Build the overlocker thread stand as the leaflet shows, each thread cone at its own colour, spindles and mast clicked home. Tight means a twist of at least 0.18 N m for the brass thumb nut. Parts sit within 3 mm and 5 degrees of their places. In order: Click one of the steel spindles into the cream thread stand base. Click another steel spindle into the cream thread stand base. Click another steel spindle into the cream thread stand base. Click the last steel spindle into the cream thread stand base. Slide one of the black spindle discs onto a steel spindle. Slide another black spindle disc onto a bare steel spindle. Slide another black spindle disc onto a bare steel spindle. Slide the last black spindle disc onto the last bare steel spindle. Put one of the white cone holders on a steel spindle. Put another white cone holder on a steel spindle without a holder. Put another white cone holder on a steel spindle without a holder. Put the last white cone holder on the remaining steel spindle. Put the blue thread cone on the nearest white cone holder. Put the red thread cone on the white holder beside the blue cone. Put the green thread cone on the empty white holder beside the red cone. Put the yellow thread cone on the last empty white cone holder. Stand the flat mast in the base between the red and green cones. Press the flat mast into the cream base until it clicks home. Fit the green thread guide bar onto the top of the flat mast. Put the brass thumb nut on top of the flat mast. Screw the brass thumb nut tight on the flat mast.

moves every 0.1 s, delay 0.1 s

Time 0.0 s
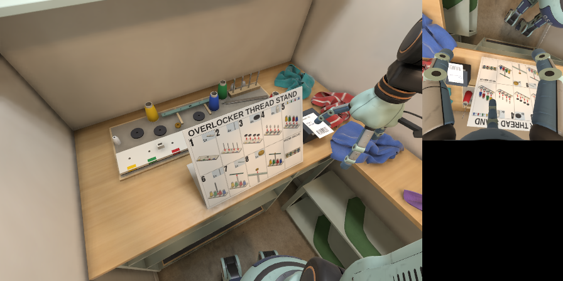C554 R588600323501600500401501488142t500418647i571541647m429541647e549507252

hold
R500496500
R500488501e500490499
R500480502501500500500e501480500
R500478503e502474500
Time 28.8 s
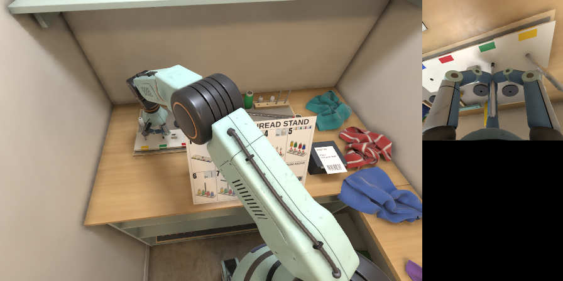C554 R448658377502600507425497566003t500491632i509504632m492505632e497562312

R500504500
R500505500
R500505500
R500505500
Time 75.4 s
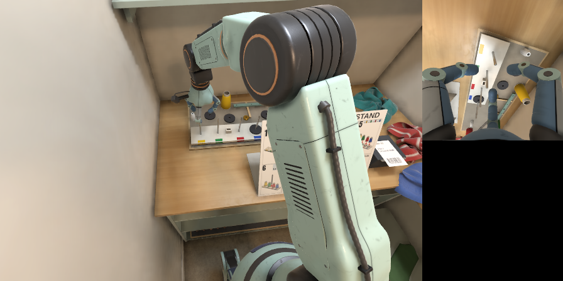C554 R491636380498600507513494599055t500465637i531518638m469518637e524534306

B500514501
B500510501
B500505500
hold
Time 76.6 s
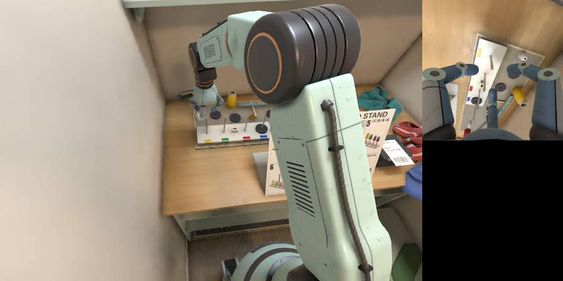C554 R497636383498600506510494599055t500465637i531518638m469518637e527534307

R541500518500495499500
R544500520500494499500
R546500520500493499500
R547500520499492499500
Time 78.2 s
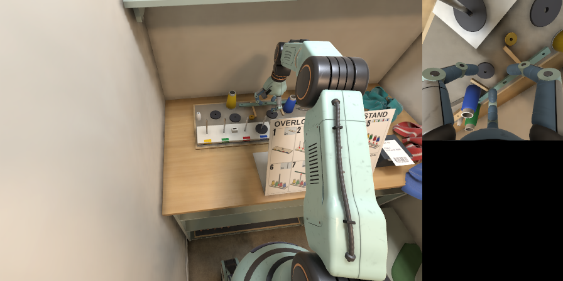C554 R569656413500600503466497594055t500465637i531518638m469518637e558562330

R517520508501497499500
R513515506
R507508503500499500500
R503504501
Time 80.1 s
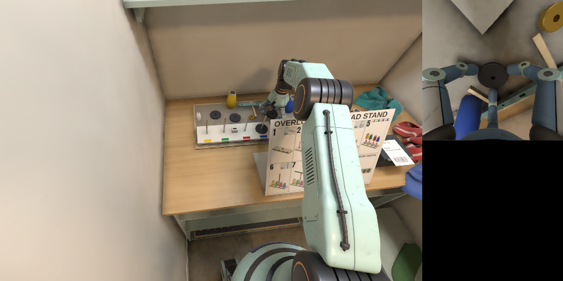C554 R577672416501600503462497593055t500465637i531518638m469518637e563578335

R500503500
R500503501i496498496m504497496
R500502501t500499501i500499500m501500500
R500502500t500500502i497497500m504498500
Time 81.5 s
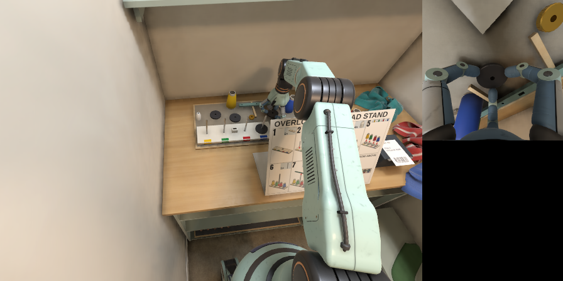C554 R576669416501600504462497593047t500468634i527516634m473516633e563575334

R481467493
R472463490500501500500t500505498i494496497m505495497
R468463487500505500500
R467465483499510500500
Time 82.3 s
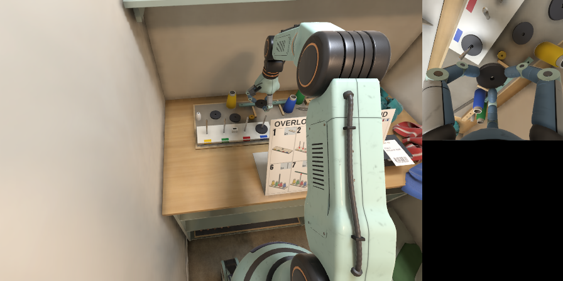C554 R552642400502600504485497599047t500468634i527516633m473515633e550543319

R471496469500512500500
R475500475499509500500
R481503482499506500500
R486503487499504501500
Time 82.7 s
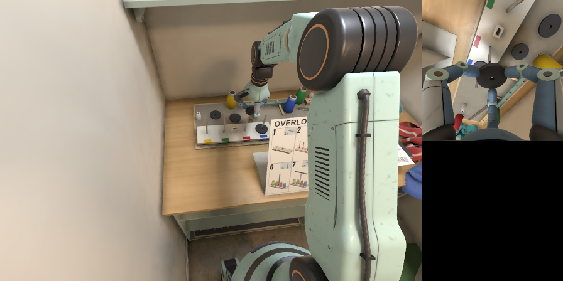C554 R542641389503600504499496600047t500468634i527516633m473515633e546536313

R492502492t500505499i495495497m506495497
R497500497
hold
hold
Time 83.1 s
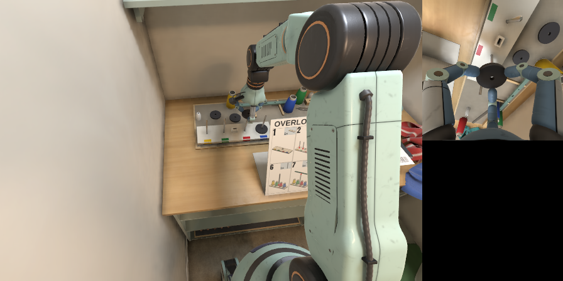C554 R539642386502600503501497600047t500467634i527516633m473515633e544534311

hold
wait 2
R500504501502500500500
R500507501504500500500
R500508500
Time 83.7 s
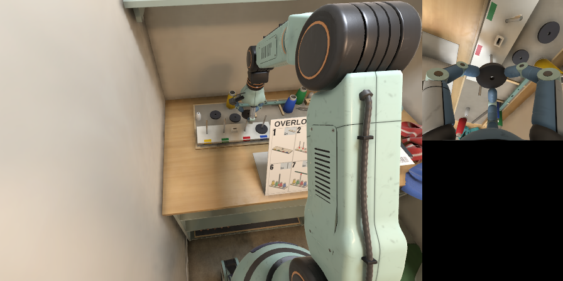C554 R539644387502600506501494600047t500467634i527516633m473515633e544534311

R500508500
R501509500
R501508500
R500510500
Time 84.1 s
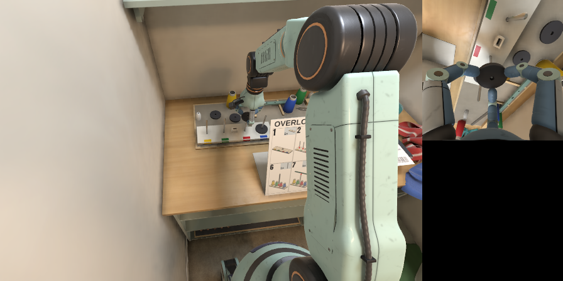C554 R539647387502600506501494600047t500467634i527515633m473515633e544535312

R500515500t500506498i495495498
R500522500
R500527501
R500529501
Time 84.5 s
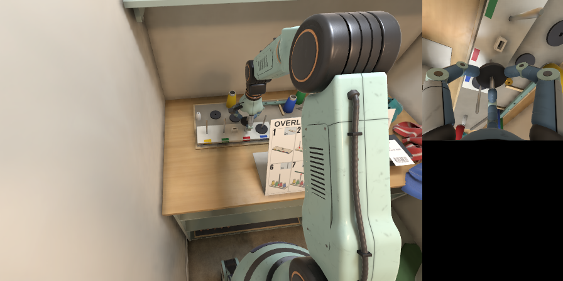C554 R539656387502600506501494600047t500468634i527515634m473515633e543540316

R500529501
R500524501
R500518500
R500511500i494496497m505496498
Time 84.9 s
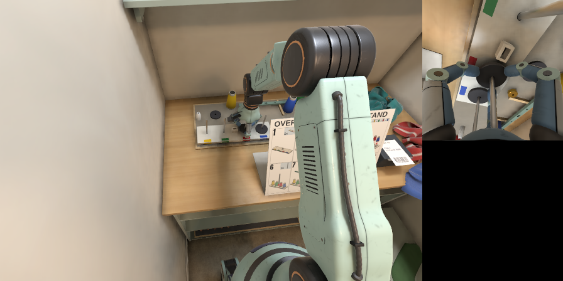C554 R539667387502600506501494600047t500467634i528514634m473514633e543545320

R500506501
hold
hold
Rt500505498i496497498m504498499
R500500500t500502499i499499499m501499499
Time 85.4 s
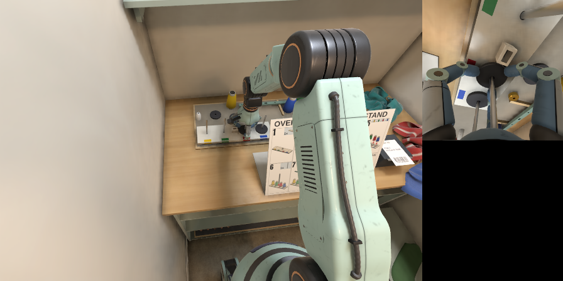C554 R539668387502600507501493600047t500467634i528515634m473514633e543546321

Rt500499501i501500501m499501500
R500498501t500496504i503501504m497502501
R500491501t500498503i503502505m497502502
R500482500t500499502i501501503
R500472499i500501500m497502503
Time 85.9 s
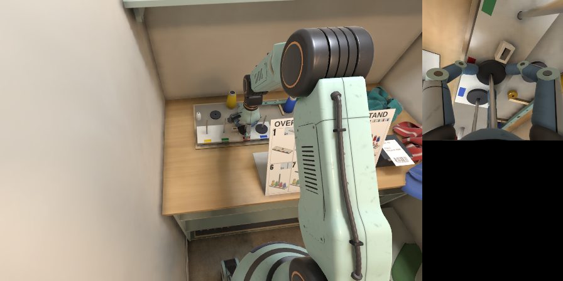C554 R539664387502600507501493600053t500464638i531516638m471516634e543544319

R500462500m498502503
R500455500i501501499
R499452502500499500500t500500499i501501500
R496467509499494500500i501501500
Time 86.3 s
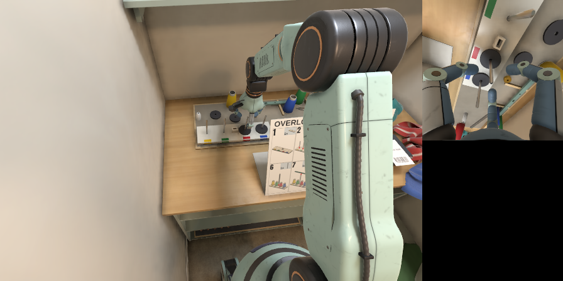C554 R539645387502600507501493600055t500464638i531517637m468518637e544535312

R493486517499488500500
R493506519498484500500
R494516518498482499500
R494520516499482499500
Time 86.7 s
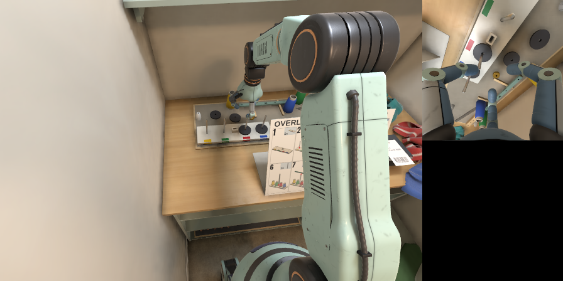C554 R536645395501600504478496598056t500464636i531517637m468518637e543541316

R494521515499481500500
R495525516499481500500t500498502
R496526516499482500500t500496503
R496531516500482501500t500498503
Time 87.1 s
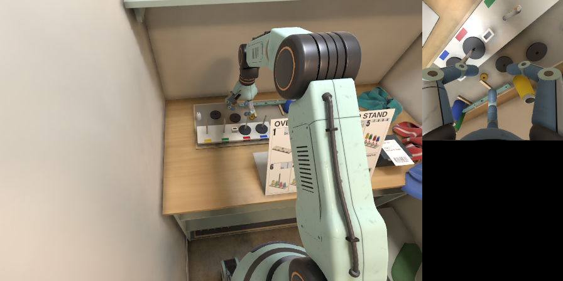C554 R534652402502600500452500588056t500465637i531517637m468518637e541552325

R494526516501482501500t500498502
R494518514501484501500t500501500
R494517512500487500500
R496514511500490500500t500501499
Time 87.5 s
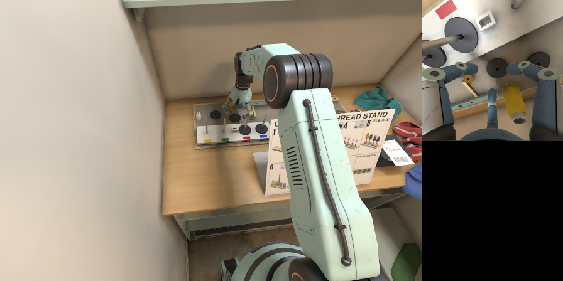C554 R532661407500600500434500575056t500464638i531517637m468518637e540560329

R497512509500492500500
R498508506
R499504503501498500500
hold
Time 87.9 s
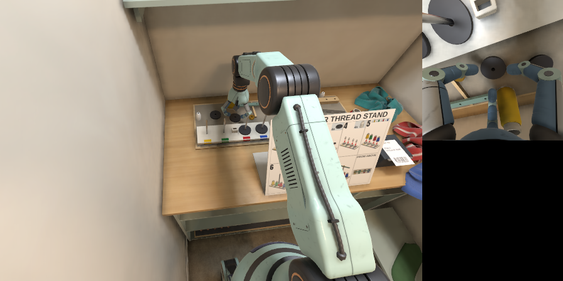C554 R530665410501600500427501568056t500464637i531517637m468518637e539568332

hold
hold
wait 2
R500506500
R500512499
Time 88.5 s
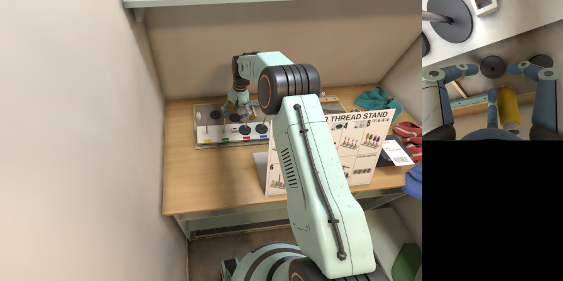C554 R531665411501600501427500568056t500464637i531517637m468518637e539568332

R500516499499500501500
R500515500
R500512500
R500507500
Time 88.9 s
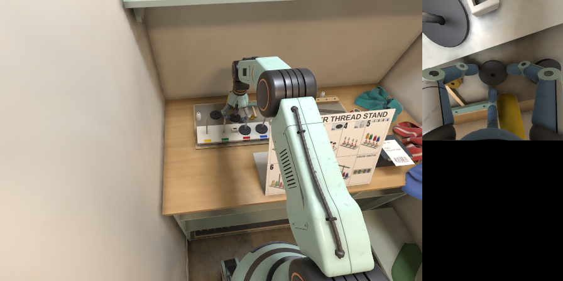C554 R530672410500600500427500568056t500464637i531517637m468518637e539572333

hold
hold
R500502500t500502498i495498495m505498495
R500503500t500505496
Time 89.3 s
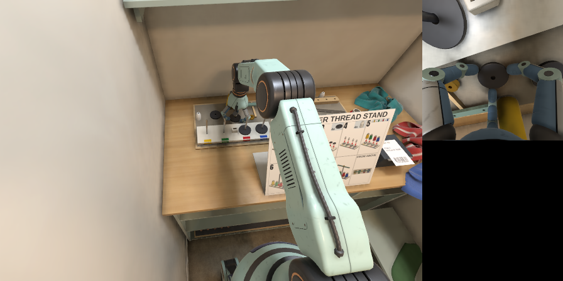C554 R531673410500600500427500568054t500464637i530517636m469517636e539572333

R500504500
R500503500t500503498i501500500m499500500
R499502500t500500502i497498500m503498500
R499502500t500502502i495497499m505497499
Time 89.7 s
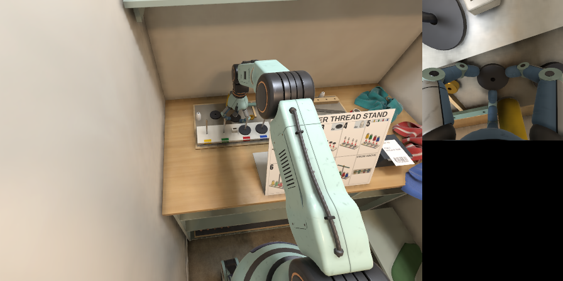C554 R531674410500600500427500568050t500466634i528516633m472516633e539573333

hold
Rt500504499i495497497m506497497
Rm505498497
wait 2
R499497500
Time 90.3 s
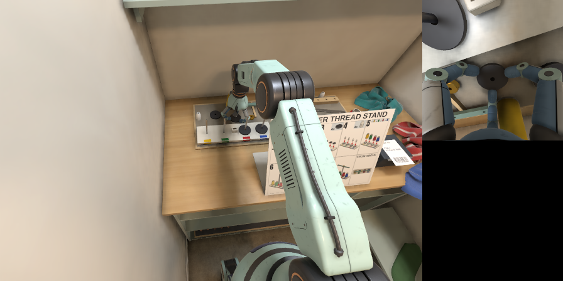C554 R531674410500600500427500568048t500466635i527515632m473515632e539573333

R499490500
R501478498i495498499m505498498
R503468493500499500500t500504499m506497498
R505460487500497500500t500505498i494497497m507497497
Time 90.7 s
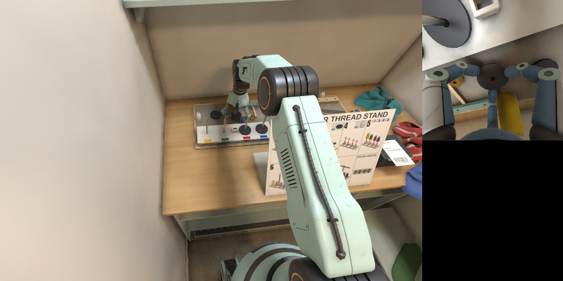C554 R531665409500600500426500568047t500467635i527515633m473515632e540566331

R506454481500497500500i493496497
R504453476500497500500t500505498m508496497
R500457472499496500500i492496497
R488469467499496500500
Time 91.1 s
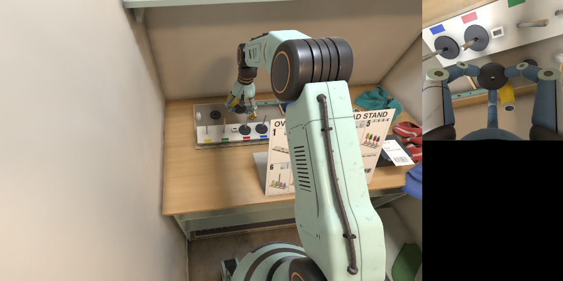C554 R532645399500600500423500564047t500467635i527515633m473515632e541546321

R475483466499496500500
R468494474499497500500
R468500484499497500500
R474503488
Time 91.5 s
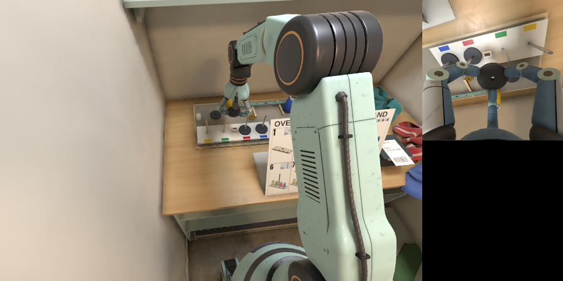C554 R520641387500600500420500560047t500467635i527515633m473515633e536538313

R483503490500499500500
R491502493
R496500497
hold
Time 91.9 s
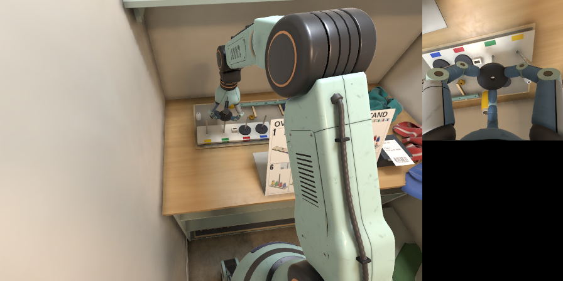C554 R515642384500600500419500559047t500467635i527515633m473515633e534537311

hold
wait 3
R500502500499500501500
R500504501499500502500
R500505502499500503500
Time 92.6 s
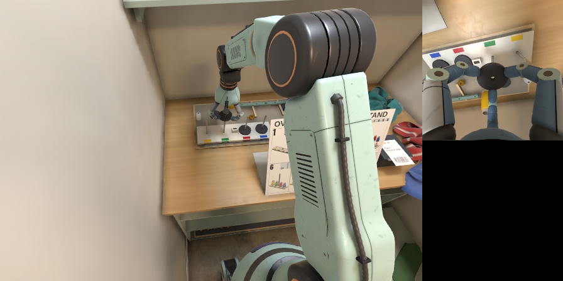C554 R515642384499600499419500559047t500467635i527515633m473515633e534537312

R500505501499500503500
R500506500
R500508500
R500508500
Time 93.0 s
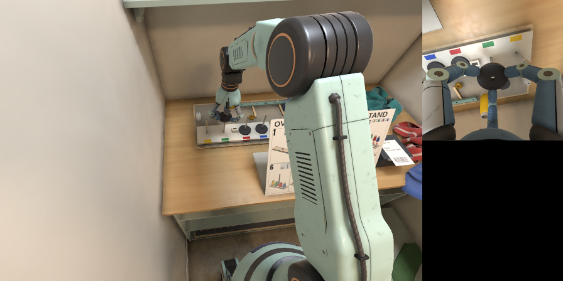C554 R515645384496600498419498559047t500467635i527515633m473515633e534539314

R500509500
R500511500
R500514500
R500521500
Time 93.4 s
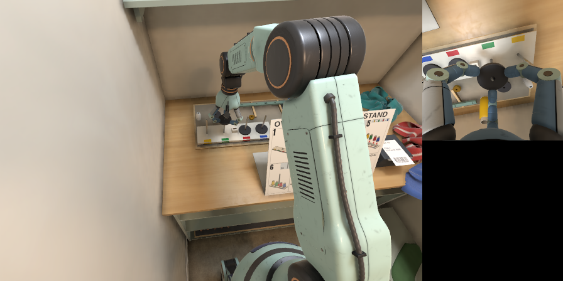C554 R515649384496600498419498559047t500467635i527515633m473515633e534541315

R500528500
R500529500
R501528500
R501523500500500500500
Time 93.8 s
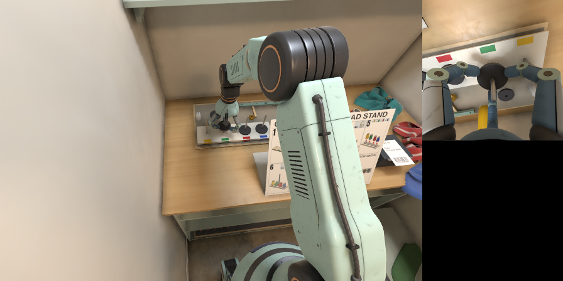C554 R515661384496600498419498559047t500467635i527515633m473515633e533547320

R500518499t500506498i492496496m507497498
R500511500
R500505500
hold
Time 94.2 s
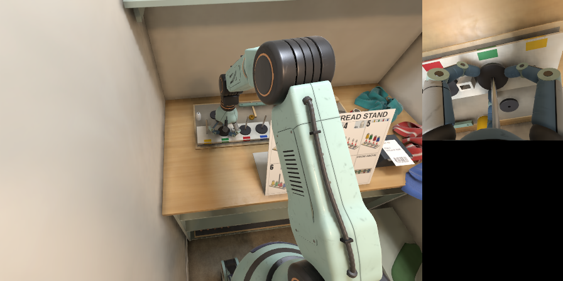C554 R515668385496600498419498559047t500468635i527516633m473516633e532550322

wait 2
Rt500502499i496498498m504498498
R500499500t500499500i499500500m501500500
Rt500498503i502501501m498501503
R500498500t500497504i503502502m497502504
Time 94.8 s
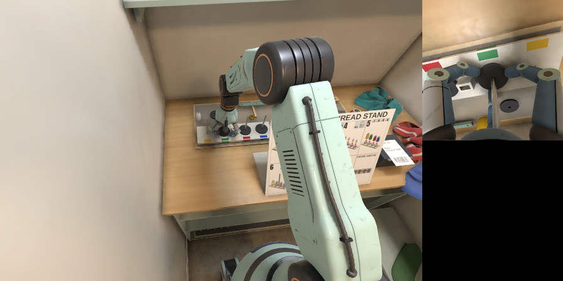C554 R515668385496600498419498559048t500467635i527516633m472516633e532550321

R500491500
R500482500t500499501i504502504
R500471500
R500463500t500500499m499500500
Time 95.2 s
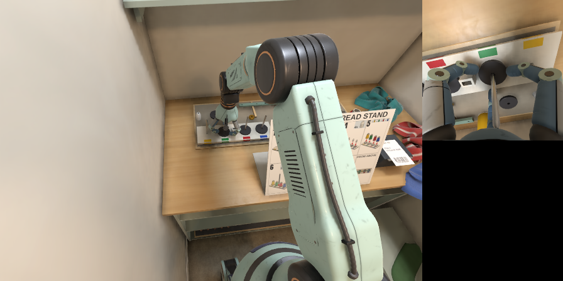C554 R515662384496600498419498559055t500465638i531518636m470518637e533546319

R499454500t500499499i500499500
R499452503500501500500
R496467514500505499500
R492490527500511499500
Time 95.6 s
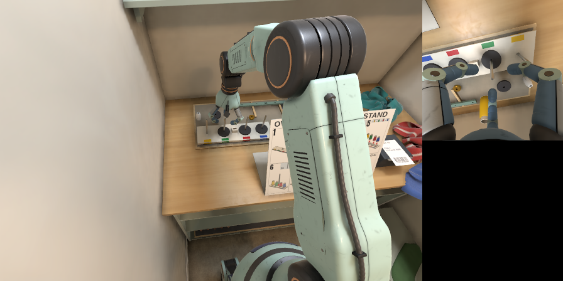C554 R515643386496600499420498560056t500464637i532518637m469518637e534539314

R490513533500515499500
R490527534501517499500
R490533533502518499500
R490533532503518499500
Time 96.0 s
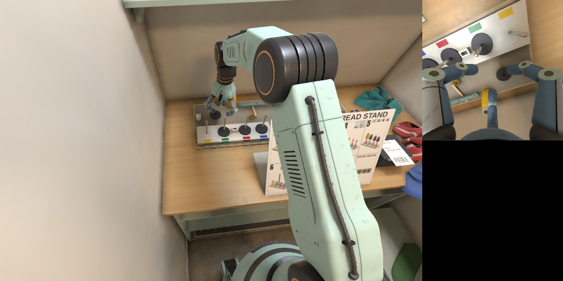C554 R511649400498600500436499577056t500464637i531518637m469518637e531555324

R491530528503516499500
R493527525502513500500
R494521520501509500500
R496516515501506500500
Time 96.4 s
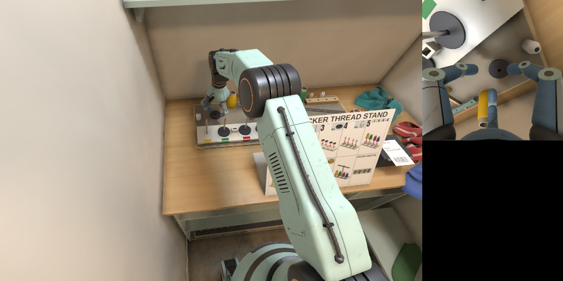C554 R507661412499600502454498589056t500464637i531518637m469518637e528573331

R497509509501504500500
R499504504
hold
R500501501501500500500
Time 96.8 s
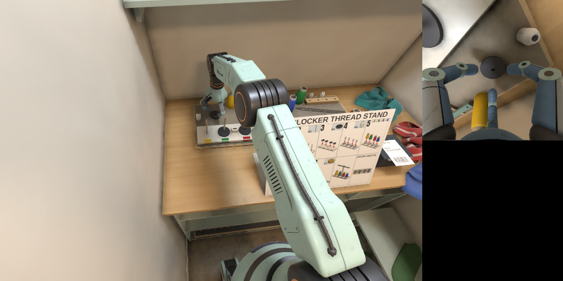C554 R506665415499600503459497591056t500464637i531518637m469518637e527578333

hold
hold
hold
R500505500
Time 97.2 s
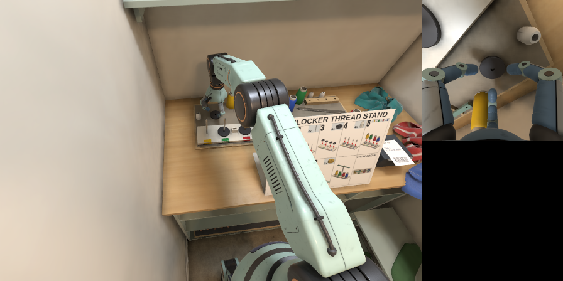C554 R506665415499600504459496591056t500464637i531518637m469518637e527578332

R500511501
R500515501
R500516501
R500512500
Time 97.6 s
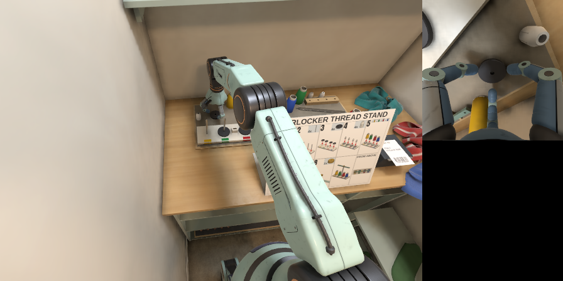C554 R506671416499600503459496591056t500464637i531518637m469518637e527582333

R500507500
hold
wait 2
R500502500t500505496i495498496m505498496
R500503500
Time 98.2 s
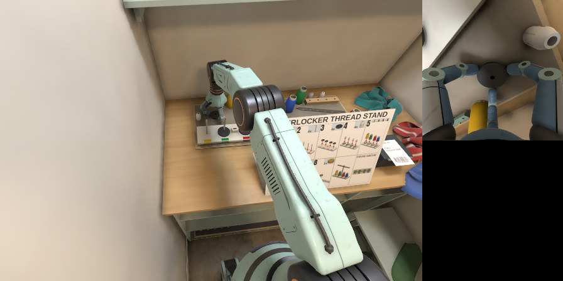C554 R506672416499600504459496591056t500464637i531518637m469518637e527583334

R500504500t500504496i496498496m504498496
R500503500t500500501i501500500m499500500
Rt500500503i497498500m502498500
R500502500t500501502i495497499m504497499
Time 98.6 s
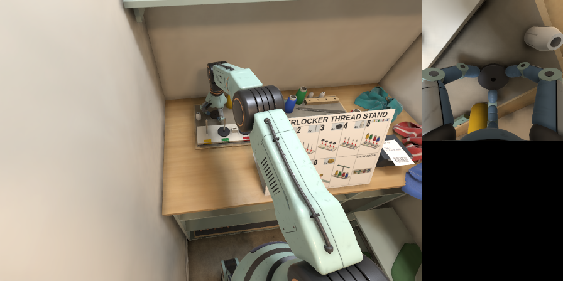C554 R506673416499600504459496591049t500467633i528517634m472516633e527584334

hold
Rt500503499i495497497m505498497
R500503501
hold
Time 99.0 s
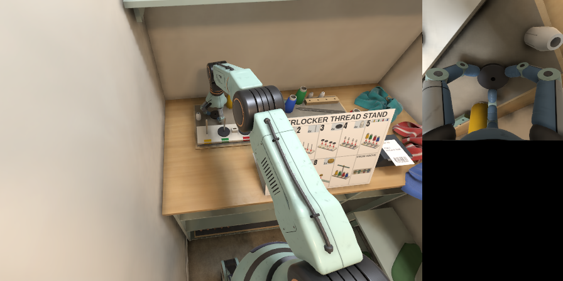C554 R506673416499600503459497591048t500467635i527516633m473515633e527584334

R500502501
R500497501
R499491500
R498481495t500503499i497497499
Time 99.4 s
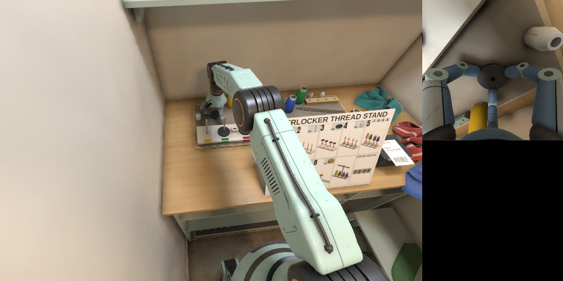C554 R506672415499600503459497591047t500468635i527516633m473515633e527582333

R495472488t500504498i496497498m505498498
R491467477500499500500i495496498m506497498
R488466467500497500500t500505498i494496497
R490465462499496500500i493496497
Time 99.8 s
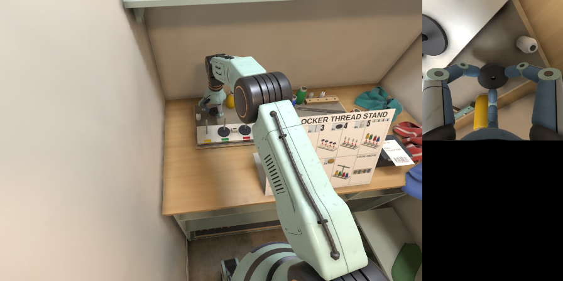C554 R503661408499600504458496591047t500468634i527516633m473516633e526563327

R495466462499496499500
R503465465499496500500
R508465468499496500500
R500475472499496500500
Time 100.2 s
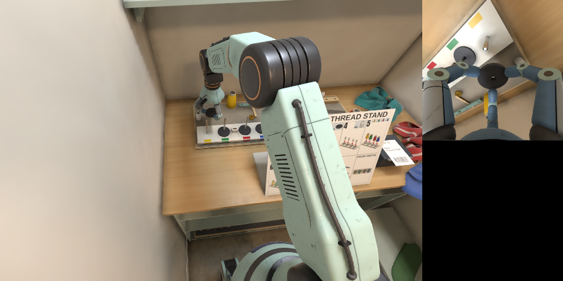C554 R503645392499600504452496588047t500468634i527516633m473516633e528542314

R489489477
R484499484499498499500
R484504491
R490504497
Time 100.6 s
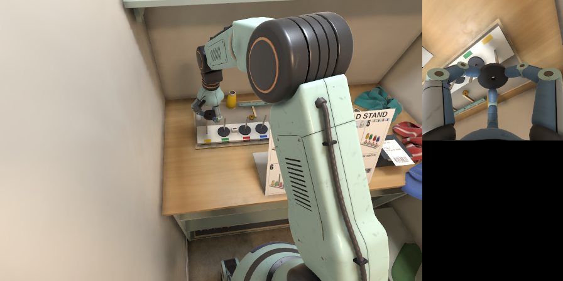C554 R498641383499600504449496586047t500468634i527516633m473516633e526538310

R495502499
hold
hold
hold
